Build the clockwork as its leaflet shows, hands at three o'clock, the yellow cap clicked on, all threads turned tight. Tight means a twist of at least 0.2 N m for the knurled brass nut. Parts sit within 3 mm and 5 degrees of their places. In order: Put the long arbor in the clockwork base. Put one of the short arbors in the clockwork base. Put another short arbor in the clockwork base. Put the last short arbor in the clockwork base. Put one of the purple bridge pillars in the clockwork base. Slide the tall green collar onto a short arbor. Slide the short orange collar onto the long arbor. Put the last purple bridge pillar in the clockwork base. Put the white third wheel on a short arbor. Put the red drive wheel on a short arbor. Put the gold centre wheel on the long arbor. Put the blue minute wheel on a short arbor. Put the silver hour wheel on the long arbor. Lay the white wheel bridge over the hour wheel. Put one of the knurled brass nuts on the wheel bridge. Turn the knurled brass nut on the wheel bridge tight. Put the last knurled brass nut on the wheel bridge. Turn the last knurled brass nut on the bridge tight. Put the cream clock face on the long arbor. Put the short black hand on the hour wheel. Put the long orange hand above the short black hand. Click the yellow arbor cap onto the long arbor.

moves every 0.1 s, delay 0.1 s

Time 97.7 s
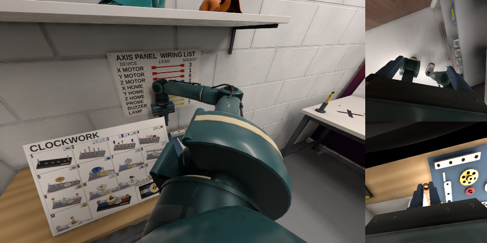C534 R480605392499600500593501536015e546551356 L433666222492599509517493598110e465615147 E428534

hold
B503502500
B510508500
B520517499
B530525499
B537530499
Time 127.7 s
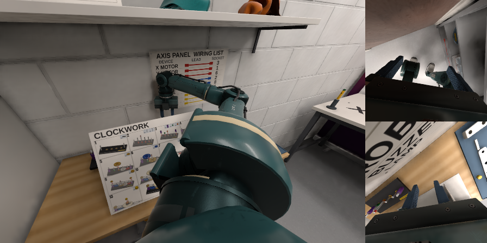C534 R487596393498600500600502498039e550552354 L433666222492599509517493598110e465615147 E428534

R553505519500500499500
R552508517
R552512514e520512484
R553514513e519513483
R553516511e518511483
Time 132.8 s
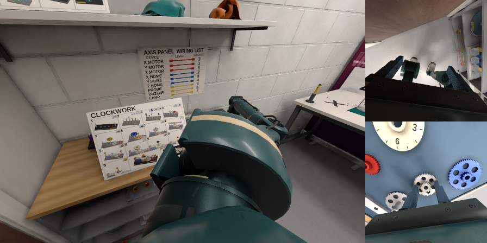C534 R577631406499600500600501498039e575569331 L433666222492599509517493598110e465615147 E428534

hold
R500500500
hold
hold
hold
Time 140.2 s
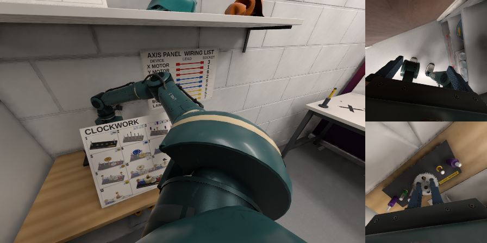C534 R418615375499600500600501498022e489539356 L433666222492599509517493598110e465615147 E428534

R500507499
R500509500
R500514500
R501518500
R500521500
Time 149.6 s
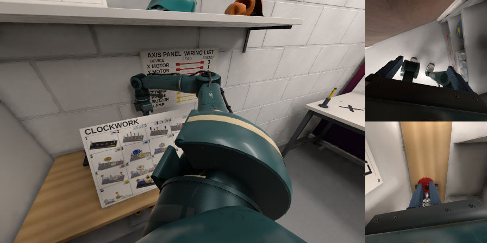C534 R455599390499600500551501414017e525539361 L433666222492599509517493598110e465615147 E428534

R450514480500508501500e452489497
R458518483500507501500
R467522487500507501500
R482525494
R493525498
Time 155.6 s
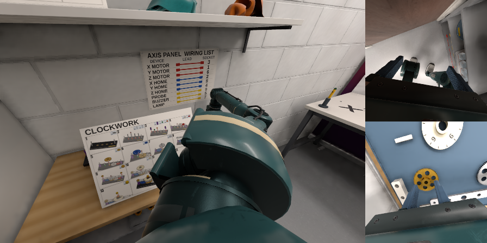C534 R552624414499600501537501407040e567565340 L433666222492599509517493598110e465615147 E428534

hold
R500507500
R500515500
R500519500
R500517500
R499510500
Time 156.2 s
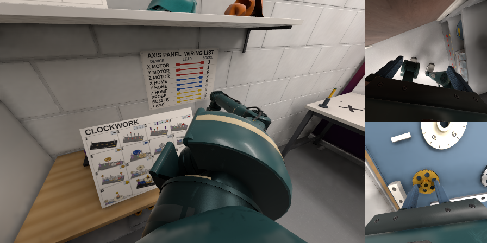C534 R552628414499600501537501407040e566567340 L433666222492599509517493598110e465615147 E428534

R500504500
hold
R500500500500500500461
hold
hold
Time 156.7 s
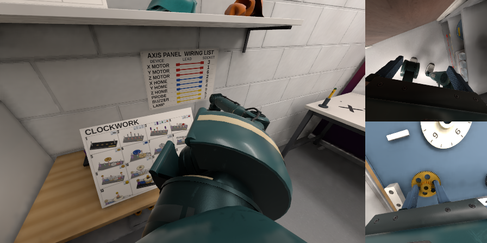C534 R552631415499600501537501407039e566567341 L433666222492599509517493598110e465615147 E428534

hold
hold
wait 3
R500493500
R498485500
R486475499
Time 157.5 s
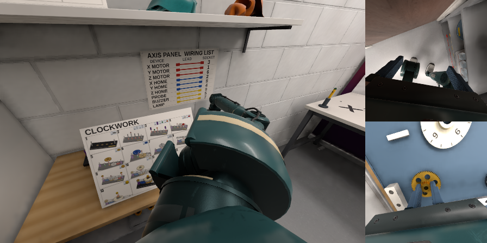C534 R552631414499600501537501407022e566567340 L433666222492599509517493598110e465615147 E428534

R473468498
R460467498e494495507
R453470497
R449474495
R449476493
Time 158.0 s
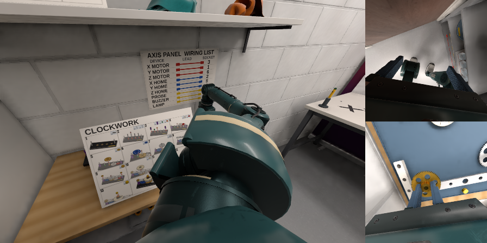C534 R537616414499600501537501407022e565564343 L433666222492599509517493598110e465615147 E428534

R448476492
R447476491
R448477490
R448479488e479489514
R448482486e478487514
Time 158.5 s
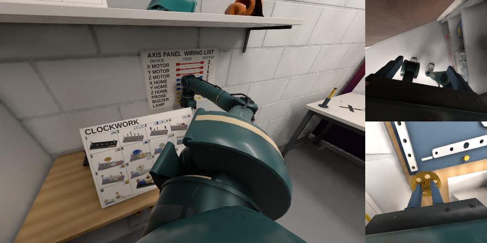C534 R510603409499600500537501407022e556558350 L433666222492599509517493598110e465615147 E428534

R448484485e476485514
R448489482
R446493481
R447498480
R448499479
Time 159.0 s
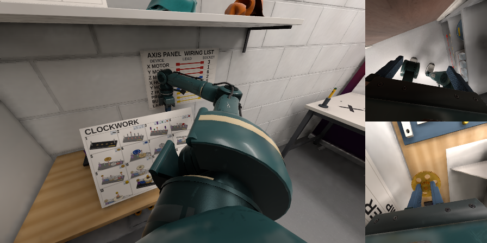C534 R482596401499600500537501407022e544549357 L433666222492599509517493598110e465615147 E428534

R447499479
R447500478
R447500479
R447501478
R447500479
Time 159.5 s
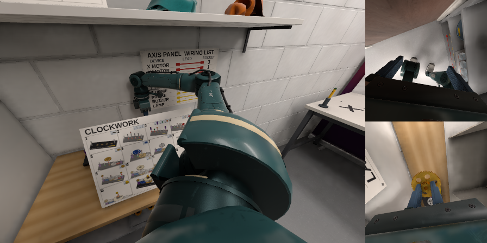C534 R455596390499600500537500407022e525538361 L433666222492599509517493598110e465615147 E428534

R448500479
R447500479
R447501478
R447502478
R449505479e449498483
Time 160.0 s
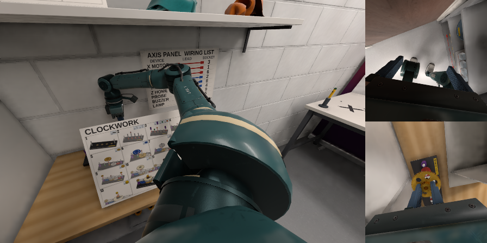C534 R427597378499600500537500407022e500533359 L433666222492599509517493598110e465615147 E428534

R457511483
R467515487
R482517493
R494514498
R501508500
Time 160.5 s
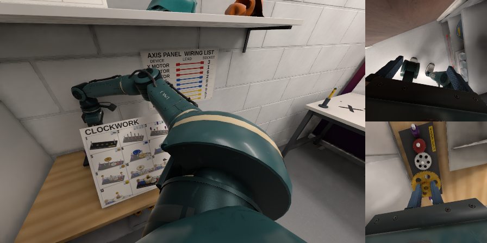C534 R407603370499600500537500407022e479536351 L433666222492599509517493598110e465615147 E428534

hold
R500499500
hold
hold
R500501500
R500504500
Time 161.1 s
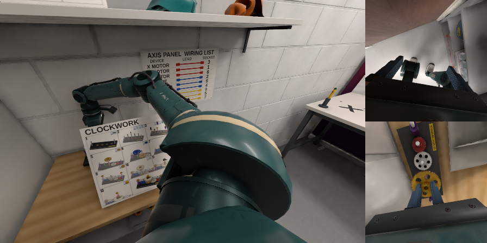C534 R407606370499600500537500407022e479537351 L433666222492599509517493598110e465615147 E428534

R500506500
R500508500
R500514500
R500520500
R500524500
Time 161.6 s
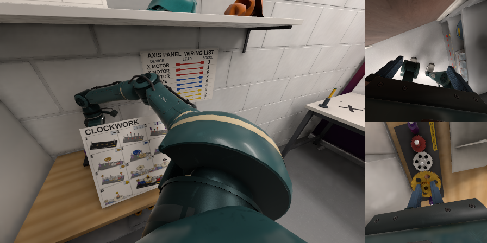C534 R407611370499600500537500407022e479539351 L433666222492599509517493598110e465615147 E428534

R500525500
R500525500
R500523500
R500516500e495506497 Le500501500
R500509500
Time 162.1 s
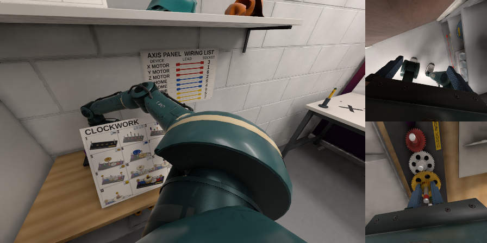C534 R407624370499600500537500407022e477546350 L433666222492599509517493598110e465615147 E428534

hold
hold
hold
R500502500500500500513
hold
hold
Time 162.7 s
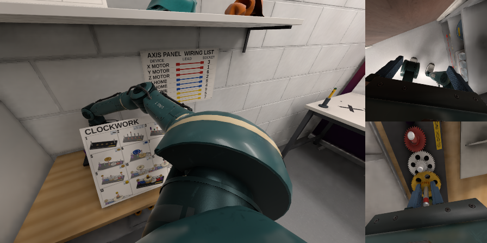C534 R407625370499600500537500407027e476546350 L433666222492599509517493598110e465615147 E428534

hold
R500492500
R500476500
R500459500
R500451500
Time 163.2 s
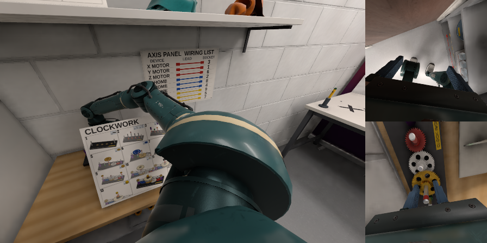C534 R407621370499600500537500407035e477544350 L433666222492599509517493598110e465615147 E428534

R508455503500498500500e513476506
R521466508500495500500
R536478515500492499500
R546487520499490499500
R551492521499489500500
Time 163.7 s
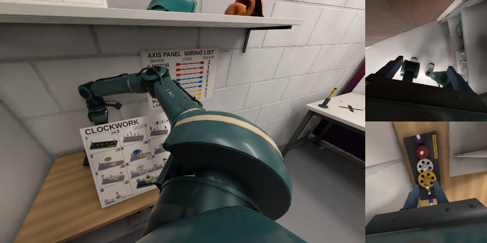C534 R415601374499600500543501410035e488534355 L433666222492599509517493598110e465615147 E428534

R554494522500488500500
R554496521500488499500
R553496522500489499500
R552496522500489500500
R553496522500489500500
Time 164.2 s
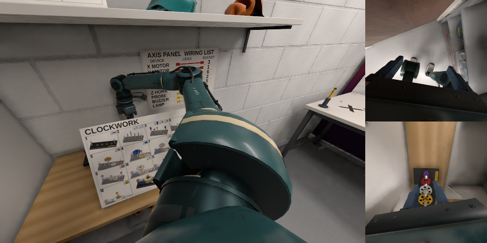C534 R442598385499600500561501421035e514537361 L433666222492599509517493598110e465615147 E428534

R554497522500489499500
R553497522500489499500
R553498521500489499500
R553498521500489499500
R553499521500488500500
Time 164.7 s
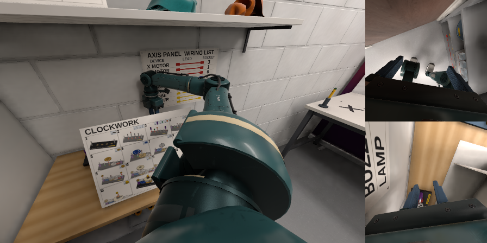C534 R470596396499600501575501434035e537544359 L433666222492599509517493598110e465615147 E428534

R554501521500488500500e528519489
R555505519500489499500e526520488
R554508516500489499500e524520487
R555511514500488499500
R555513511500488500500
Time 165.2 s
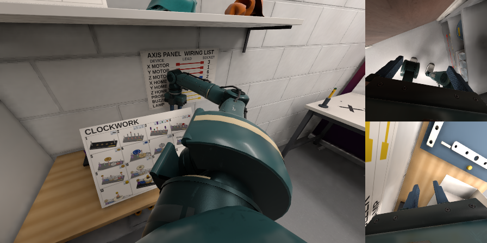C534 R498598406499600500587501451035e552554353 L433666222492599509517493598110e465615147 E428534

R555514509500489500500
R555514507500489499500
R554514504500489499500e520510483
R555515502500489500500e519511483
R556515500500489500500e519509482
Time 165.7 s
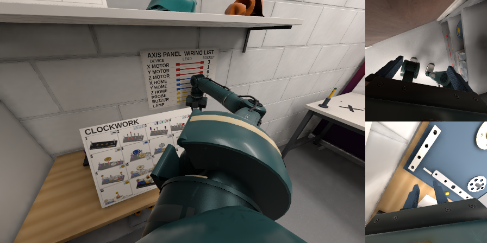C534 R527605410499600500595501470035e564560345 L433666222492599509517493598110e465615147 E428534

R556515498500488499500
R555515496500488499500
R556515495500489500500
R555515495501489500500
R554515495501489500500
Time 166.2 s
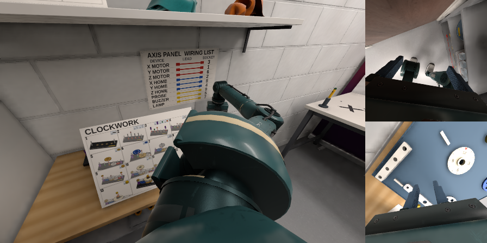C534 R556613409499600500600501490035e573562336 L433666222492599509517493598110e465615147 E428534

R552514495500489499500
R548513495500490499500
R538510496500492500500
R527507497500494500500
R516504499
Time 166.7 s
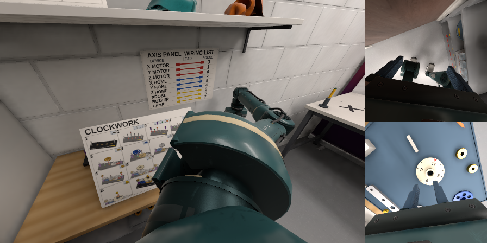C534 R581620406498600500600502508035e577562331 L433666222492599509517493598110e465615147 E428534

R507502500
hold
hold
hold
B496502500
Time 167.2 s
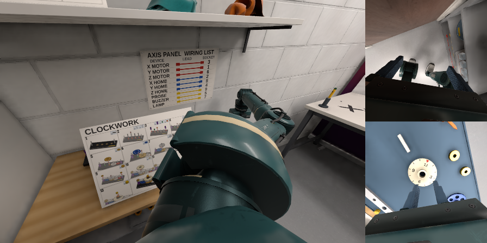C534 R585621406499600501599501511035e577562331 L433666222492599509517493598110e465615147 E428534

B486507500
R501500499500499500500 B472515500
B459522500
B451526500
R500499500 B449526500
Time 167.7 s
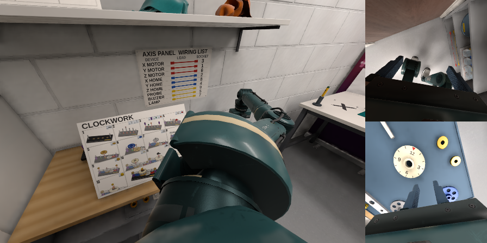C534 R586621406499600500599501512035e575562333 L433666222492599509517493598110e463615149 E428534

B453524500
B462520500
B475513500
hold
hold
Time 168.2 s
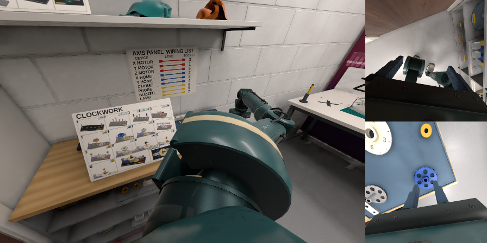C534 R585621407499600501599501512035e576562332 L433666223492599509517492598110e464615148 E428534

hold
hold
hold
hold
R500501500
R500505500
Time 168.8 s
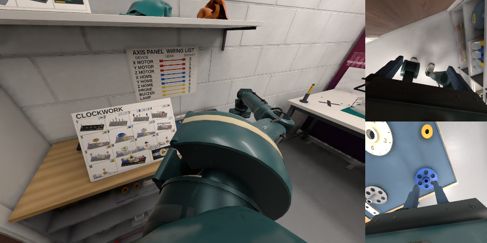C534 R585621406499600500599501512035e577562331 L433666222492599509517493598110e465615147 E428534

R500509499
R500507500
R500503500
hold
hold
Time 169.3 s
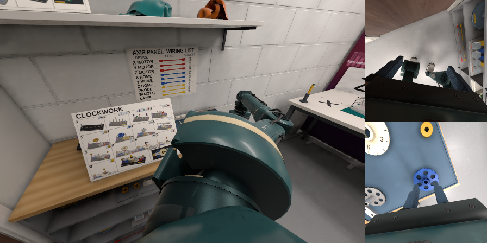C534 R585624406499600500599501512035e576563331 L433666222492599509517493598110e465615147 E428534

R500507500
R500515500
R500518500
R500516500
R500509500
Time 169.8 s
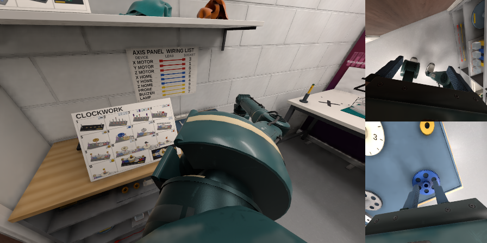C534 R585629406499600500599501512035e575565332 L433666222492599509517493598110e465615147 E428534

hold
hold
R500500500500500500465
hold
hold
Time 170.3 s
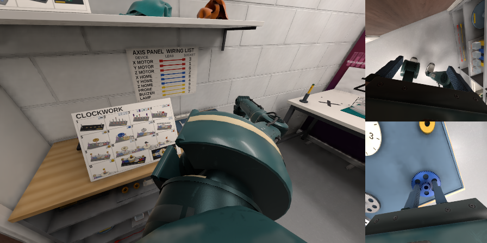C534 R585631406499600500599501512027e575566332 L433666222492599509517493598110e465615147 E428534

hold
hold
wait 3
R500493500
R498486500
R486480501
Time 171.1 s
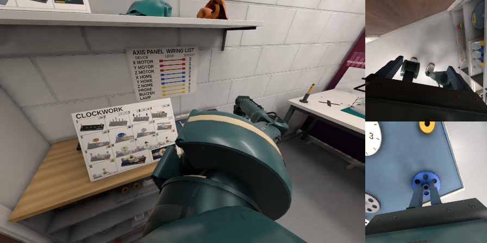C534 R585630406499600500599501512017e575566332 L433666222492599509517493598110e465615147 E428534

R473478502500501500500
R459480504
R451484505500501500500
R446488505
R445491505499501500500
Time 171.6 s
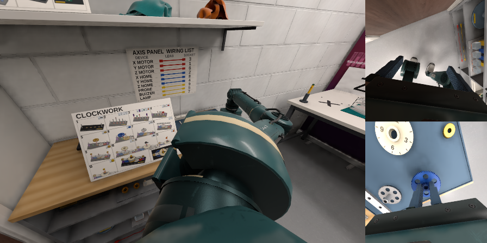C534 R570620408499600501599501511017e576563332 L433666222492599509517493598110e465615147 E428534

R445492505499502500500
R446492505
R446492505500501501500e483500516
R447491505500501501500
R451492505
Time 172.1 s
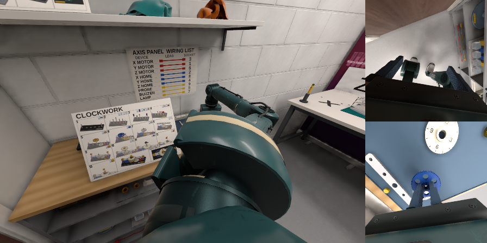C534 R545616410500600500600500508017e569562340 L433666222492599509517493598110e465615147 E428534

R458493504500501500500
R469495503
R479496502
R490499500
R496499500
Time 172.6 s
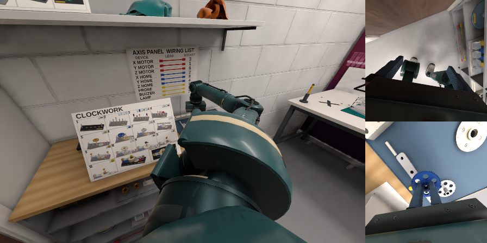C534 R522613412499600500600501507017e561559347 L433666222492599509517493598110e465615147 E428534

R500500500
hold
B501499500
B508496500
B520490500
B534482500
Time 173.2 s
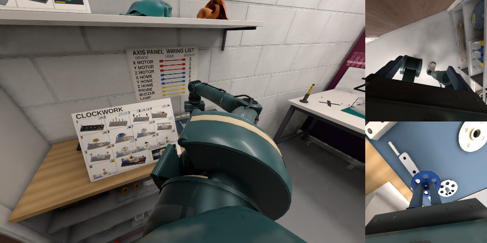C534 R521612412499600500600501507017e560559348 L433666222492599509517493598110e464615147 E428534

B544476500
B551473500
B553473500
B550474501
B542478501
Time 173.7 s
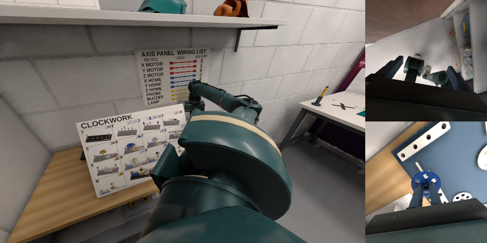C534 R521613412499600500600501507017e560559347 L433666222492599509517493598110e465615147 E428534

B531484500
B517491500
hold
hold
hold
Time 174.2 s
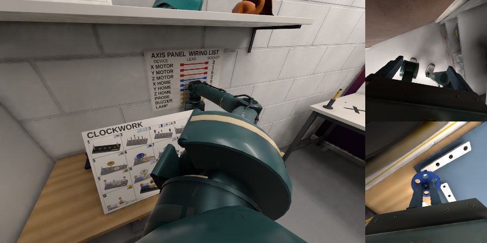C534 R522613412499600500600501507017e561558347 L433666222492599509517493598110e465615147 E428534

hold
hold
hold
R490492496
R478484491500501500500
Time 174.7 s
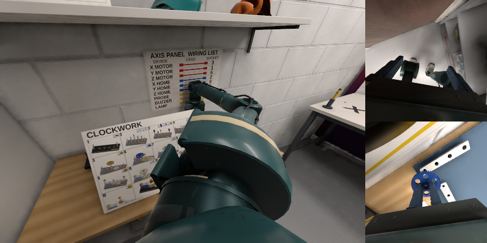C534 R521613412499600500600501507017e560559347 L433666222492599509517493598110e465615147 E428534

R465477485500502500500
R458474482500503500500
R453474481500503500500
R451477480
R450483479499502500500
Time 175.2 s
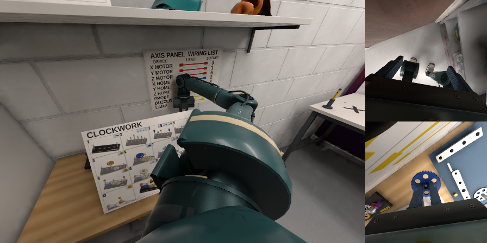C534 R506603406499600500600501504017e556555351 L433666222492599509517493598110e465615147 E428534

R448489478500503501500
R447496478500503501500
R447499477500502500500
R446501477500502500500
R446501477500503500500
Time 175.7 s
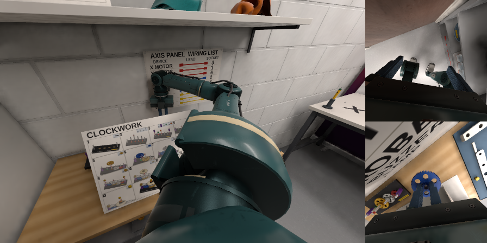C534 R477596394500600500600500499017e543547358 L433666222492599509517493598110e465615147 E428534

R447502478499503501500
R447501478500502501500e458480505
R447501478500502501500
R446500478500503501500
R447503478500503500500
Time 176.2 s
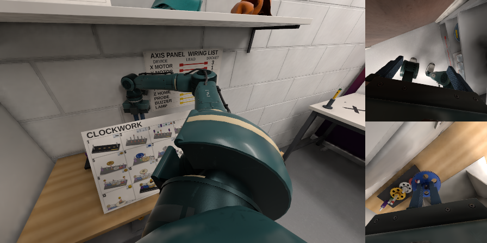C534 R449597382499600500600501494017e521537361 L433666222492599509517493598110e465615147 E428534

R446502478500502500500
R447502477500502501500
R446502477500503501500
R447503478e448497482
R448506478500502501500e448501479
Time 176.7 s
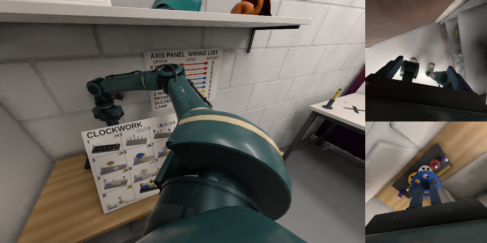C534 R421598370500600499599500489017e495534358 L433666222492599509517493598110e465615147 E428534

R456512482501502501500e456506479
R466518486501502500500
R481524493
R493528497500501501500
R500527501
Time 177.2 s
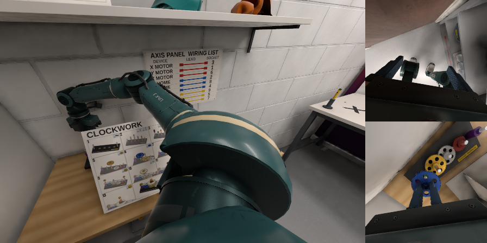C534 R400605361500600500599500486017e473537348 L433666222492599509517493598110e465615147 E428534

R501521501
R500512500
hold
hold
hold
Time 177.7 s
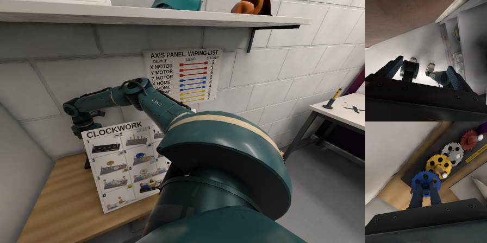C534 R400615361499600500599501485017e472542347 L433666222492599509517493598110e465615147 E428534

hold
hold
R501499500
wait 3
R500502500
R500504500
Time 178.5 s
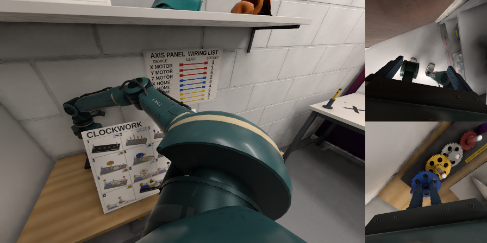C534 R400614361499600500599501485017e473542348 L433666222492599509517493598110e465615147 E428534

R500506500
R500508500
R501514500
R501518500
R500515500
